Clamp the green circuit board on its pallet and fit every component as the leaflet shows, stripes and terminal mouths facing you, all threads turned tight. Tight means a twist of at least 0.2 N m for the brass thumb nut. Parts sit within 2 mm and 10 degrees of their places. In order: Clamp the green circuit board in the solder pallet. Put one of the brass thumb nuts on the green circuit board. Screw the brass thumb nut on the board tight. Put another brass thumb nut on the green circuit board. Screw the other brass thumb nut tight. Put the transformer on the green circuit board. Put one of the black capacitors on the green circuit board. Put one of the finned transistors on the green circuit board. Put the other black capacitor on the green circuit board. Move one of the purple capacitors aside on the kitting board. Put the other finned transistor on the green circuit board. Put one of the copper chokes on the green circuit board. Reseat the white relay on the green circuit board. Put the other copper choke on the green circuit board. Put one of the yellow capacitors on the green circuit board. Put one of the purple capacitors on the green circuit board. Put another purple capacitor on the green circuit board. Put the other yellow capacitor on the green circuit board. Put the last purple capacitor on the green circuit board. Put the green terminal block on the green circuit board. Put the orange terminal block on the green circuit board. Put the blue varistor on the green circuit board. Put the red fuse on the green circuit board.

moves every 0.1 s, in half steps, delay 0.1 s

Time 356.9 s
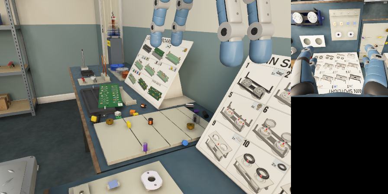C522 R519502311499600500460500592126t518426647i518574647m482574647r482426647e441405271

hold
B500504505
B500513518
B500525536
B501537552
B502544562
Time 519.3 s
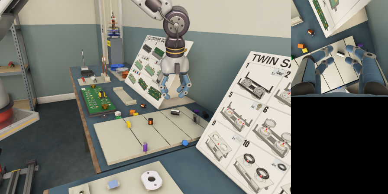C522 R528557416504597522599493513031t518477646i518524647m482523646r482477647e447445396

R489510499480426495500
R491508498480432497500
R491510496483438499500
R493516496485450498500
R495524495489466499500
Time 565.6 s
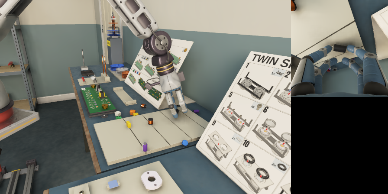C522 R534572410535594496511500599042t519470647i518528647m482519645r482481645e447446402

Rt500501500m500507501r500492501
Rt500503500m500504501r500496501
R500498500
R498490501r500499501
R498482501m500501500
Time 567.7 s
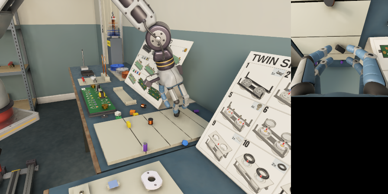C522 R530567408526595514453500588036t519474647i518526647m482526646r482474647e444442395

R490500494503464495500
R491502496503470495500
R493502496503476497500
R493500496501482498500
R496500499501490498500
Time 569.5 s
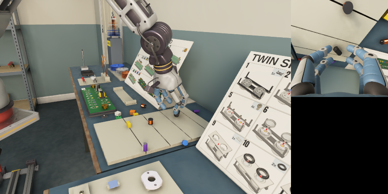C522 R528566406525594524431500573035t519474647i518525647m482526646r482475647e443442390

R508490469507530510500t500501500i500498500m500499500r500502500
R502492487511552518500t500501500m500500501
R498494494515564523500m500501501
R499494498515570523500
R502496499513572523500
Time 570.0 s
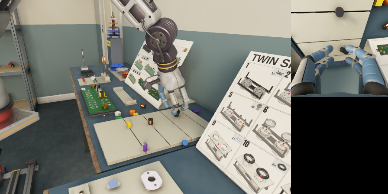C522 R528564402520595523472484595030t519477646i518524647m482524647r482477647e444442388

R503494503511572524500
R505494503511574524500t500499500
R507494502508574523500
R510498506506574521500
R510500512506574521500
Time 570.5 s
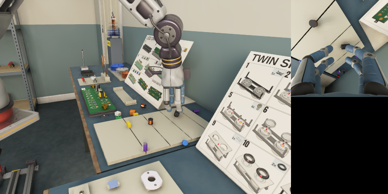C522 R529563402515597519534477591031t519476646i518524647m482524647r482476647e445444390

R509502516505572519500
R509500516504572520500
R509502518501574518500
R511502518501574516500
R511502516498574515500
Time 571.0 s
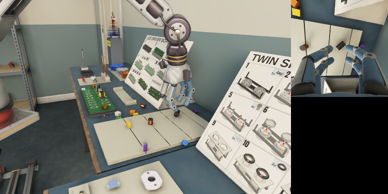C522 R532564407508599513589487543031t519476646i518524647m482524647r482476647e449448394

R511504516498576515500
R513506515496576514500
R512504513494574510500
R510506512494570508500
R510506512494564508500
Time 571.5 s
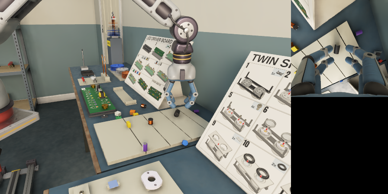C522 R535565410503600505598499478031t519476646i518524647m482524647r482476647e453452398

R508506512493554506500
R504508515495542504500
R502510522496524501500
R499510527
R497506520
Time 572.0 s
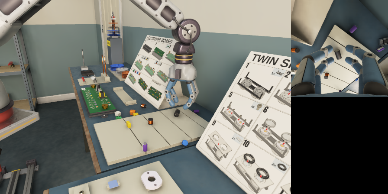C522 R536567415500600500586500449031t519476646i518524647m482524647r482476647e455456402

hold
R501502502
hold
R500500500
hold
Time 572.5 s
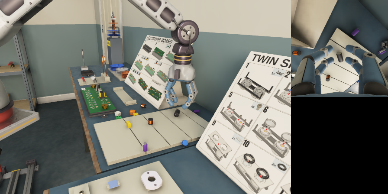C522 R535567416500600500586500449031t519476646i518524647m482524647r482476647e455456403

hold
hold
R500510500500498500500
R499520498502496499500
R499526498
R499522498500498500500
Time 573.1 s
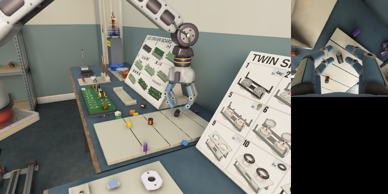C522 R535571415500600501587500451031t519476646i518524647m482524647r482476647e456457403

R500520500
R500514500
R501510502
hold
R498502501
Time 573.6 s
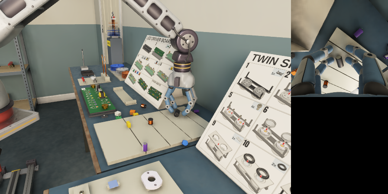C522 R535574416500600501587500451031t519476646i518524647m482524647r482476647e457459403

hold
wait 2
Rm500490499r500509500
Rm500489498r500510499
Rm500489498r500511498
Rm500489498r500511497
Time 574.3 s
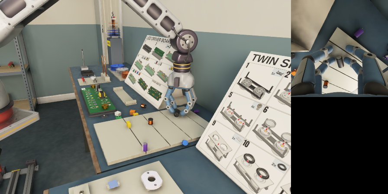C522 R535574416500600501587500451031t519476646i518524647m482516646r482483647e457459403

Rm500489497r500512496
hold
hold
Rr500511497
hold
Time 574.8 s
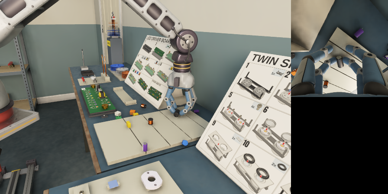C522 R535574416500600501587500451031t519476646i518524647m482515647r482485647e457459403

hold
R500476500
R502448499
R501416496
R499404490498496501500
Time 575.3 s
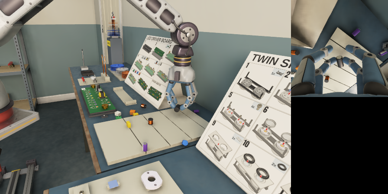C522 R535564415500600501587500451031t519476646i518524647m482515647r482485647e454454402

R497420488487474499500
R493454491477450500500
R490480494470436504500
R491490492466432505500
R491498492463430510500
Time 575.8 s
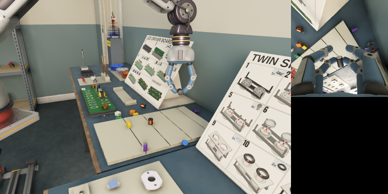C522 R534552412503598481600496493031t519476646i518524647m482515647r482485647e449449406

R489500491462432513500
R488504489463434517500
R490502488464434519500
R492504486462436521500
R492504486461436524500
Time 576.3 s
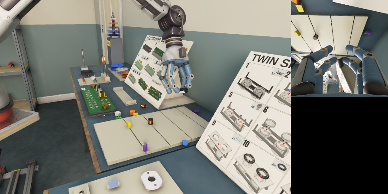C522 R531552408509588453584518551031t519476646i518524647m482515647r482485647e447449413

R493504483462438526500
R493504483460440528500
R495502483458442529500
R497500482459442530500
R499500482459444532500
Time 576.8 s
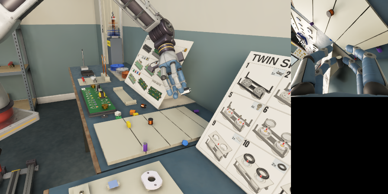C522 R530552403522570432537558572031t519476646i518524647m482515647r482485647e447451418

R501500481458446535500
R501498483456448535500
R504498484454448536500
R506496486454448536500
R508496485454450536500
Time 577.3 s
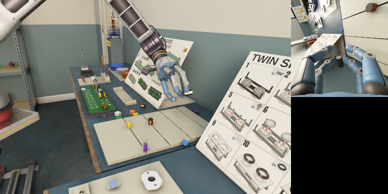C522 R532551398538550422482586547031t519476646i518524647m482515647r482485647e447452421

R508494485452452536500
R511496487450454537500
R514494490450456537500
R514494492448456538500
R514494492448456536500
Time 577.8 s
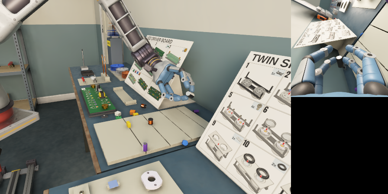C522 R536549395558531425443581490031t519476646i518524647m482515647r482485647e448453421

R516496491448456536500
R519496495446458536500
R520496496443460535500
R522500498443460533500
R524506495444462529500
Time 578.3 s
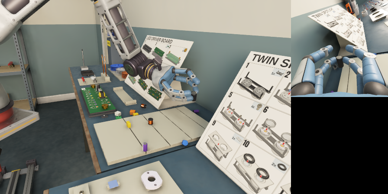C522 R541548394577518439437541434031t519476646i518524647m482515647r482485647e450454417

R527522494453470524500
R531540493465478516500
R526556495481488507500
R513564496
R504558499
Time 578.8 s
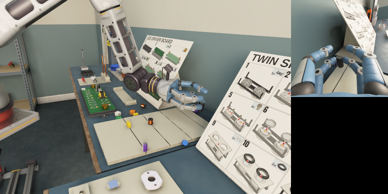C522 R548557393585513448447513416031t519476646i518524647m482515647r482485647e456461414

R500544500
R500522500
R500508500
hold
hold
hold
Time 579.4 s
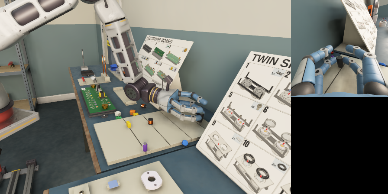C522 R548565393585513448447513416031t519476646i518524647m482515647r482485647e461469415

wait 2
R500502500502500499500
R499506498504500499500
R499510496506500498500
R499510498
R500506500
R502504501
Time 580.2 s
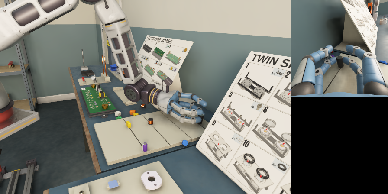C522 R548567393585514449447516417031t519476646i518524647m482515647r482485647e462470415

R502504501
hold
R500502500
R500502500
hold
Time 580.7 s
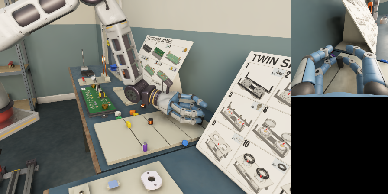C522 R548567393585514449447516417031t519476646i518524647m482515647r482485647e462471415

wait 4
R500502500
hold
R500504500
hold
hold
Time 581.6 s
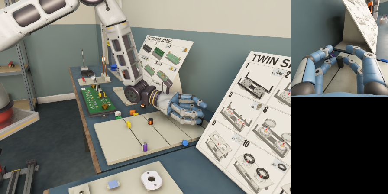C522 R548568393585514449447516417031t519476646i518524647m482515647r482485647e462471415

R500500500
hold
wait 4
Rm500508500r500492500
hold
Rm500507499r500493499
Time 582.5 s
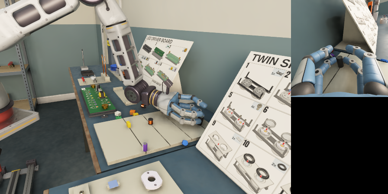C522 R548568393585514449447516417031t519476646i518524647m482520647r482480647e462471415

Rm500504500r500496500
Rm500501500r500499500
Rm500499500r500501500
hold
hold
Rr500501500
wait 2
R500476500i500499500
R500454500503502497500t500504499i500493498m500494498r500506498
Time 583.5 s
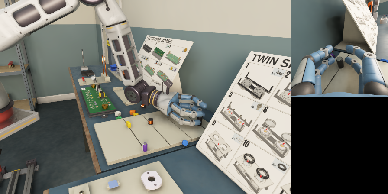C522 R548566393585514449447516417031t519476646i518523647m482522646r482479647e461470415

R503452503520512488500t500501500i500499500m500500501r500499500
R507466509540522478500t500502499i500496499m500497499r500503499
R508474512552530471500t500500501i500502501m500503501r500497501
R509476510557534465500
R510480512558534463500
